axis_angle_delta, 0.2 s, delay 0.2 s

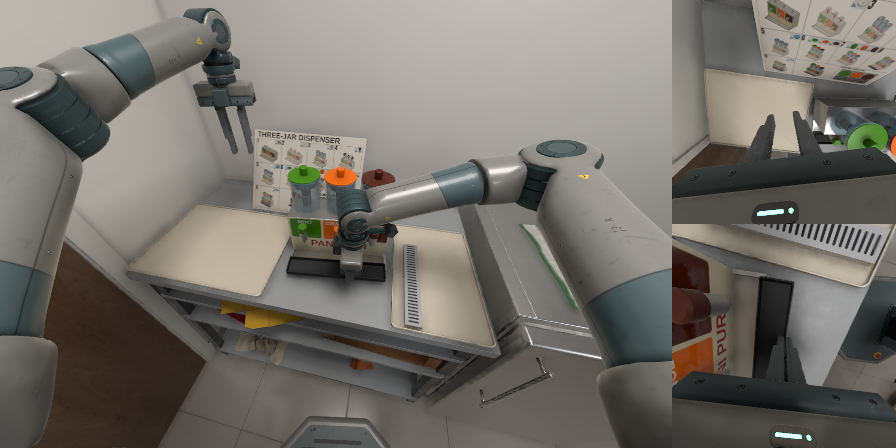R 515 -22 41, 10 0 -99, -99 6 -10, 2. L 759 298 305, 0 0 -100, 11 -99 0, 34. Base. Head 2 42. Camera 140 4 581, 74 3 -67, 4 -100 0

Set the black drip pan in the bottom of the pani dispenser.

right position: 2.4 -0.2 -1.4; rotation: -0.03 -0.68 -0.73 0.7; gripper: 0.0
left position: 0.0 0.0 0.0; rotation: 1.00 -0.08 0.03 0.1
base: 0.0 0.0 0.0
